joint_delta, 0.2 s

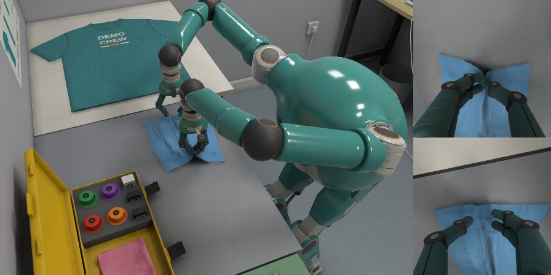R joints 109 112 -75 127 -78 81 56, 400 -372 823, 2 0 -100, -97 26 -2, 32, tips 0 -25 146, 12 25 147, -12 24 147. L joints 142 17 -90 80 -70 79 78, 423 -163 827, 0 1 -100, 98 -22 0, 0, tips 0 7 145, 12 -4 147, -12 -5 146. Torso joints 309. Base. Camera 789 584 1689, -35 -63 -70, -88 48 0

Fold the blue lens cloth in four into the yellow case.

R498514504521505499507500t500500500i500500500m500500500 L500500500499500500500500t500483491i500512494m500513494 B500500500
